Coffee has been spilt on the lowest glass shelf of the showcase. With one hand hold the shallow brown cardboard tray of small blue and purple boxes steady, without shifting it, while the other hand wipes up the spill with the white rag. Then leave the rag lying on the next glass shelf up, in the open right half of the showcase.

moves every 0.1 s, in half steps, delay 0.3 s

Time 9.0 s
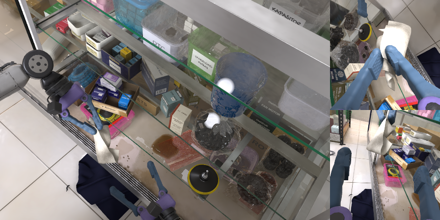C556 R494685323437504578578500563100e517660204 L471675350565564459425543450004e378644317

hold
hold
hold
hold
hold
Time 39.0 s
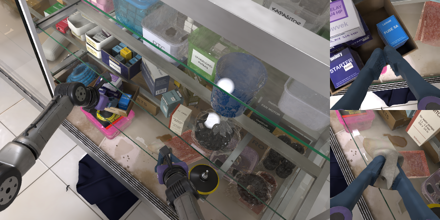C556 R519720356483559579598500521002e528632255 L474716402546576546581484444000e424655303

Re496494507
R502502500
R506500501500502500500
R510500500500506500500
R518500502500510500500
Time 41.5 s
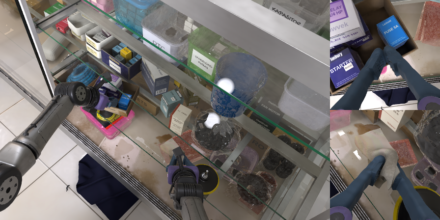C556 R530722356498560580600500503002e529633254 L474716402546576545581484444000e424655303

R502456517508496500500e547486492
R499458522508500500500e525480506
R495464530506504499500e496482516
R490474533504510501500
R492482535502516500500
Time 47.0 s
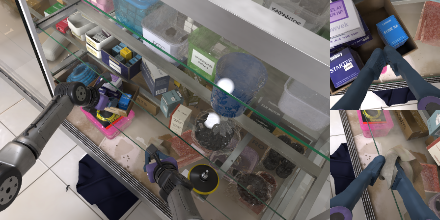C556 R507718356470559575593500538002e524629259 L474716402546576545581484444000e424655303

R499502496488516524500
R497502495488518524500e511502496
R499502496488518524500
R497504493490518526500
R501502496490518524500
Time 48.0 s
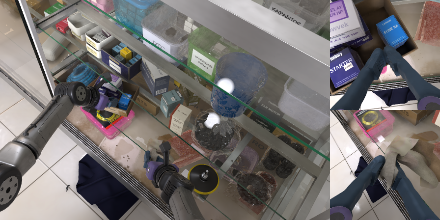C556 R506719355467559573592539509002e526629258 L474716402546576545581484444000e424655303

R500502498488520524500
R503504497488520524500
R502502498488518524500
R500502498488518524500
R500502498488520524500
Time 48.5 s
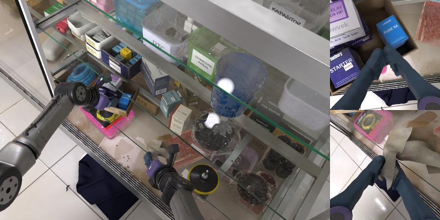C556 R506720354467560573580559488002e527630257 L474716402546576545581484444000e424655303

R502504498488520524500
R502504498489518522500
R500502498492514519500
R500500498493512515500
hold
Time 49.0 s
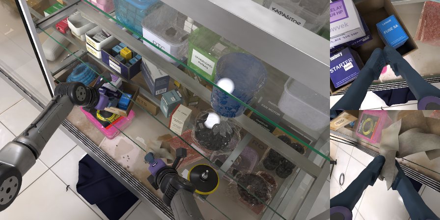C556 R507721353466560572560573467002e527630257 L474716402546576545581484444000e424655303

hold
hold
hold
hold
hold
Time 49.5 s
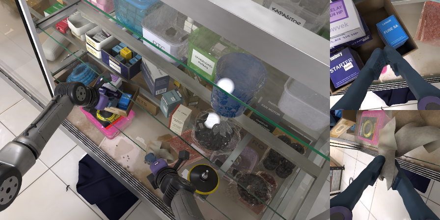C556 R507721353466560572549577459002e527630257 L474716402546576545581484444000e424655303

hold
R505502503500502500500e489498504
R511502505500506500500e489500502
R517498506500508500500
R521502505500510502500
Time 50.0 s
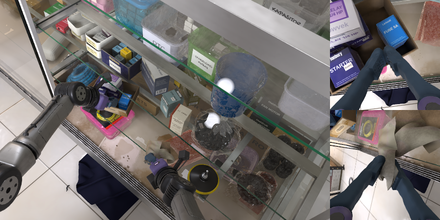C556 R507721353466560572549577458002e527630257 L474716402546576545581484444000e424655303

R523502505500510500500
R521502505500510500500
R523500505500512500500
R521500505500514500500
R523500505500514500500
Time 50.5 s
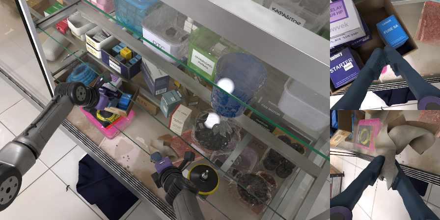C556 R512721354472560575545577455002e526630257 L474716402546576545581484444000e424655303

R523502505502514500500
R519502504502512500500
R514502501500508500500
R508500502
R502498502500502500500
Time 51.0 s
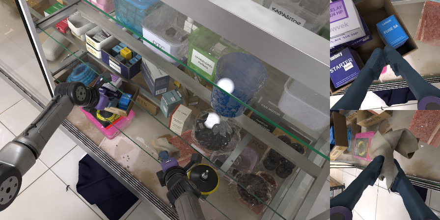C556 R518721356480560578539578450002e527631256 L474716402546576545581484444000e424655303

hold
R502500500
hold
hold
hold
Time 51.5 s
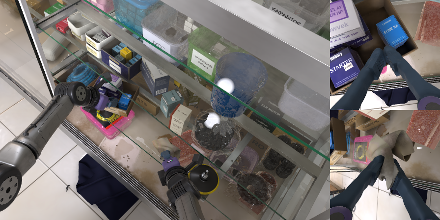C556 R520721356484560579537578449002e527632255 L474716402546576545581484444000e424655303

hold
hold
hold
R500498500501494494500
R500494500505488489500e513490505
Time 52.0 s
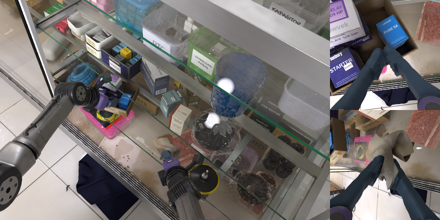C556 R520721356484560579537578449002e527632255 L474716402546576545581484444000e424655303

R502488500508482483500
R504486501509478479500
R504484499509476478500
R502484498510474476500
R502484500509474478500
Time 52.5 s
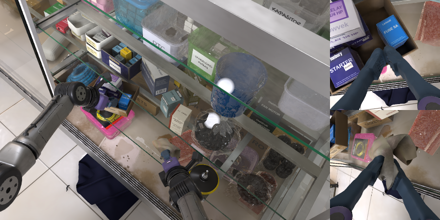C556 R520719356481558579550575457002e530630256 L474716402546576545581484444000e424655303

R502486500509476478500
R502486500510476476500
R503484503512478476500
R503484503512480474500
R501486504512480474500
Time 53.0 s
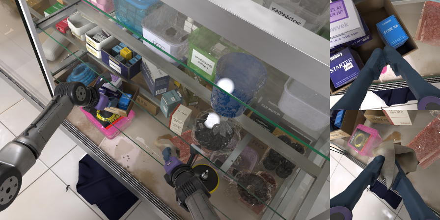C556 R521715356475556579574564478002e536627256 L474716402546576545581484444000e424655303

R502486509515482473500
R504486511515484471500
R503488513515488473500
R501488513517488471500
R501488513517490471500
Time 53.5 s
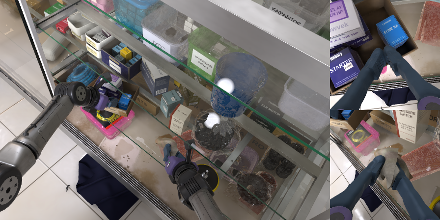C556 R522711358474552581590544500002e539625256 L474716402546576545581484444000e424655303

R503488515517490471500
R502488517515490469500
R500488516515490469500
R499486520515492469500
R501484523515494469500
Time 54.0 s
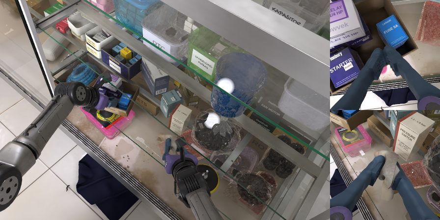C556 R522707361479546586598516515002e539628254 L474716402546576545581484444000e424655303

R503484523513496468500
R501486523512496468500
R500490518510498474500
R501492515508498481500
R503496507505498489500
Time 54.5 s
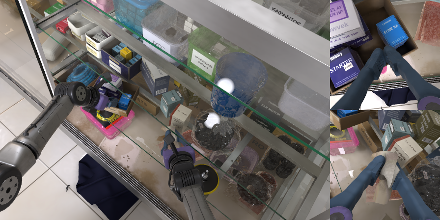C556 R522703367486540591596484522002e533631254 L474716402546576545581484444000e424655303

R500498502
hold
hold
hold
hold
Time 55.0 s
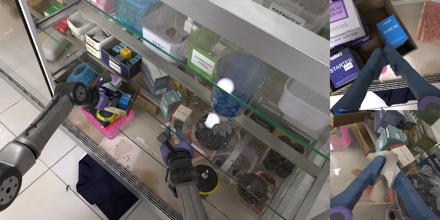C556 R522701370489537592593471522002e527631256 L474716402546576545581484444000e424655303

hold
hold
hold
hold
Re494492507
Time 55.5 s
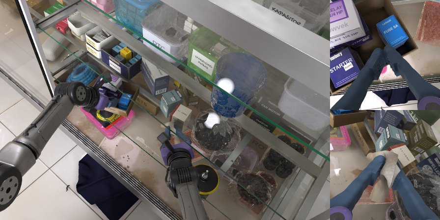C556 R522701370489537592593471522002e527631256 L474716402546576545581484444000e424655303

hold
Re498490510
hold
Re498492508
hold
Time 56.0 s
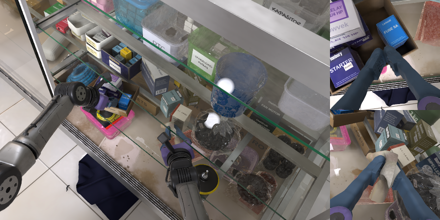C556 R523701370489537592593471522002e527630257 L474716402546576545581484444000e424655303

Re496492507
hold
R500502502500502500500e494492509
R504508501494506499500e496492507
R508512502488510499500e502496502
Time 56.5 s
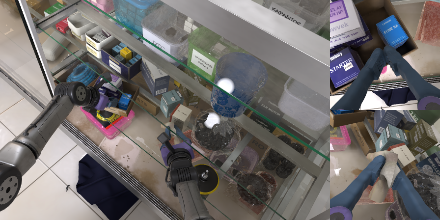C556 R523701370489537592593471522002e526628259 L474716402546576545581484444000e424655303

R511518498486514499500e498502498
R509522496484514498500e493506496
R506522493488508499500e489508495
R502518490494504501500e491508494
R500516490496502499500e495508495
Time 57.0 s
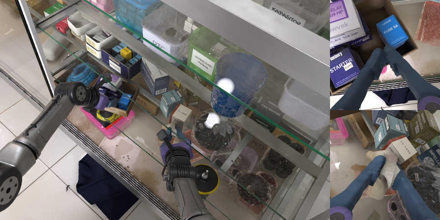C556 R524704370497544590595472517002e526627260 L474716402546576545581484444000e424655303

R502514490
R510512494498504500500
R517508496498510500500
R519504498500514500500
R521502499500514500500
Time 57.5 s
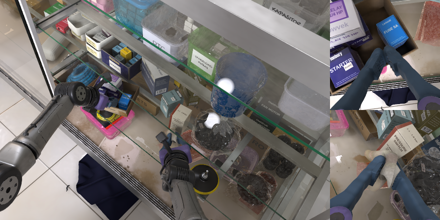C556 R525709367500549587595473515002e524629259 L474716402546576545581484444000e424655303

R504500499500504500500
R490500500500494500500
R482500500500488500500
R478500499500486500500
R476500499502486500500
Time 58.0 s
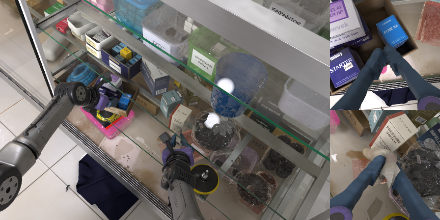C556 R528710366507550587596473508002e523630258 L474716402546576545581484444000e424655303

R476500499502486500500
R476500499500486500500
R478500499500486500500
hold
R502500500500500500500
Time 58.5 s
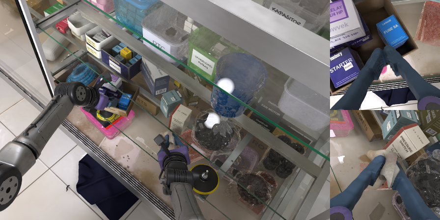C556 R522710366496549587594473520002e524629258 L474716402546576545581484444000e424655303

R512500501500508500500
R520500501500512500500
R524502501498514500500
R525502500498514500500
R523502499500514500500
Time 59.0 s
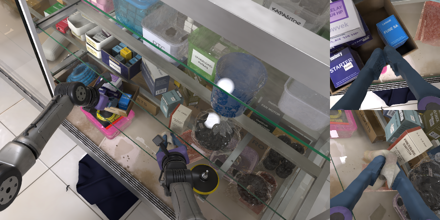C556 R521710366495549587594473521002e524629258 L474716402546576545581484444000e424655303

R525502500500514500500
R516500500498510500500
R508500500
R496500501500498500500
R482502500502490500500
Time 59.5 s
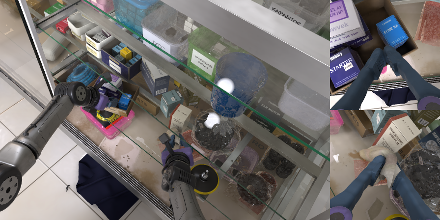C556 R528710366506550587596473509002e524630258 L474716402546576545581484444000e424655303

R476502499502486500500
R476500499500486500500
R478498499500486500500
R476500499500486500500
R476502499502486500500
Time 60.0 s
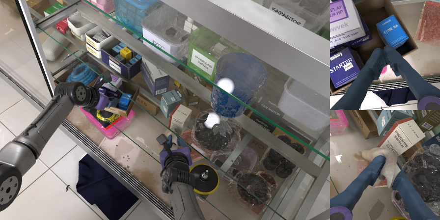C556 R525710366500549587595473515002e524630258 L474716402546576545581484444000e424655303

R475500500502486500500
R480500499500488500500
R486500499500490500500
R492500498e501504496
R496500499e503504495
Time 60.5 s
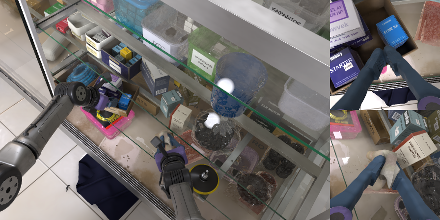C556 R518710366489549587592473527002e523629258 L474716402546576545581484444000e424655303

Re502502498
hold
hold
hold
hold
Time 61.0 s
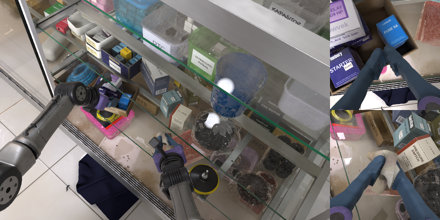C556 R517710365486549586591473530002e523630258 L474716402546576545581484444000e424655303

hold
hold
R508500502500504500500
R514500501500508500500
R520500501498512500500
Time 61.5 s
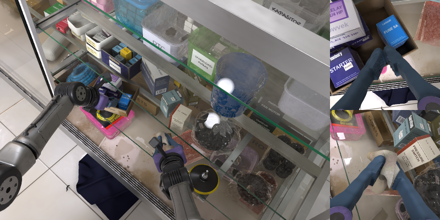C556 R517710365486549586591473530002e523630258 L474716402546576545581484444000e424655303

R526500502498514500500e508498500
R528500502500516498500e504500499
R526500502500516498500e503504497
R527502500498516500500
R526500502498516500500
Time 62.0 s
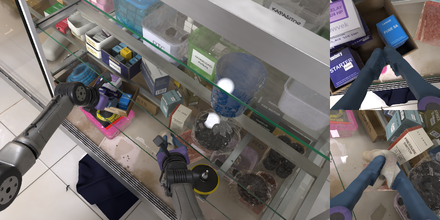C556 R522710366494549587594473521002e525630258 L474716402546576545581484444000e424655303

R518500500498510500500
R506500501
R489500502500494500500
R478504497500488500500
R479504485500488500500
